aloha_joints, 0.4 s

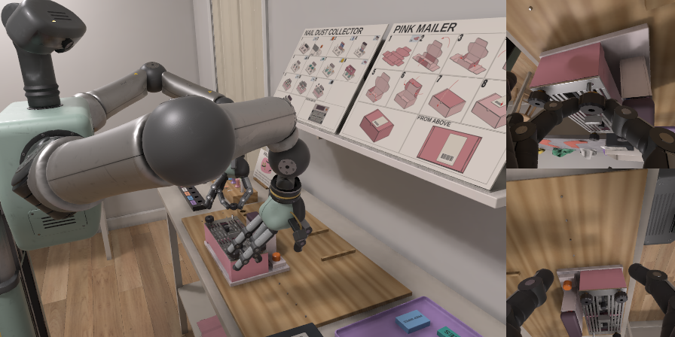R joints 129 60 -125 119 -68 23 -31, 463 -268 173, 1 25 -97, -100 1 -1, 75, tips 0 -47 145, 23 102 129, 0 46 147, -23 102 129. L joints 112 38 -124 101 -47 40 -45, 494 107 127, -26 -47 -84, 90 -43 -4, 19, tips 0 20 145, 23 -78 145, 0 -17 146, -23 -78 145. Torso joints 664. Base. Camera 145 -936 614, 35 88 -32, 92 -39 -4
[1.958, 0.669, -2.160, 1.756, -0.812, 0.701, -0.784, 0.15, 0.000, 0.020, 0.145, 0.023, -0.078, 0.145, 0.000, -0.017, 0.146, -0.023, -0.078, 0.145, 2.253, 1.052, -2.184, 2.072, -1.190, 0.408, -0.543, 0.60, 0.000, -0.047, 0.145, 0.023, 0.102, 0.129, 0.000, 0.046, 0.147, -0.023, 0.102, 0.129, 0.664, 0.000, 0.000, 0.000]

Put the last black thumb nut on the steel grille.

[1.958, 0.627, -2.171, 1.744, -0.822, 0.738, -0.847, 0.04, 0.000, 0.014, 0.143, 0.023, -0.078, 0.145, 0.000, -0.007, 0.143, -0.023, -0.077, 0.145, 2.254, 1.053, -2.184, 2.072, -1.190, 0.409, -0.543, 0.60, 0.000, -0.047, 0.145, 0.023, 0.102, 0.129, 0.000, 0.046, 0.147, -0.023, 0.103, 0.130, 0.664, 0.000, 0.000, 0.000]
